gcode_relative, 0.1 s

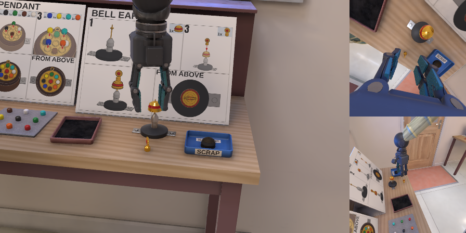R 666 -75 120, 1 0 -100, 100 -9 1, 46. Camera 454 -835 425, 31 86 -40, 95 -32 5

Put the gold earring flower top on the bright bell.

G91 G1 X-1.4 Y-2.0 Z-11.9
